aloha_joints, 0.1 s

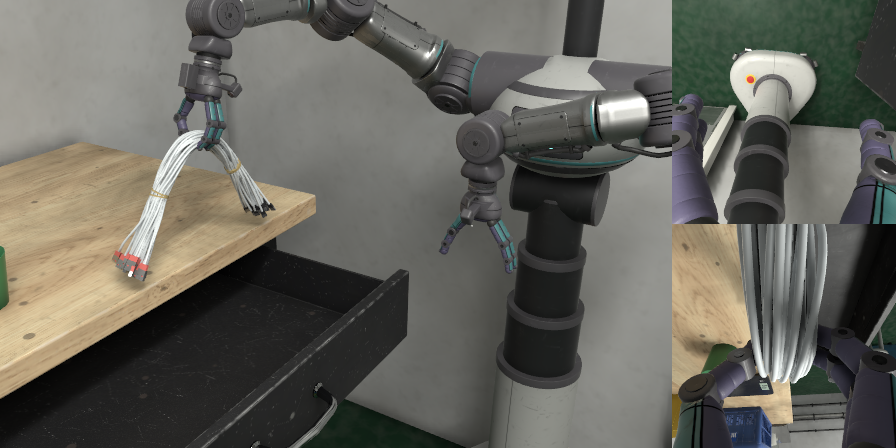R joints 140 37 12 54 -31 -65 -105, 442 -387 1077, 37 1 -93, -2 100 0, 22, tips 0 -16 96, 8 18 95, -8 17 97. L joints 105 5 73 101 102 73 2, 274 -32 922, 0 0 -100, 0 -100 0, 83, tips 0 50 96, 8 -49 97, -8 -49 97. Torso joints 319. Camera 1094 275 1352, -76 -50 -40, -55 84 -1
[1.829, 0.093, 1.280, 1.764, 1.782, 1.267, 0.030, 1.00, 0.000, 0.050, 0.096, 0.008, -0.049, 0.097, -0.008, -0.049, 0.097, 2.442, 0.650, 0.216, 0.946, -0.534, -1.127, -1.832, 0.26, 0.000, -0.016, 0.096, 0.008, 0.018, 0.095, -0.008, 0.017, 0.097, 0.319]

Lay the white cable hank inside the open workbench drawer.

[1.829, 0.093, 1.280, 1.766, 1.781, 1.267, 0.031, 1.00, 0.000, 0.050, 0.096, 0.008, -0.049, 0.097, -0.008, -0.049, 0.097, 2.399, 0.549, 0.235, 0.998, -0.510, -1.055, -1.715, 0.08, 0.000, 0.012, 0.080, 0.008, 0.004, 0.091, -0.008, -0.009, 0.086, 0.319]
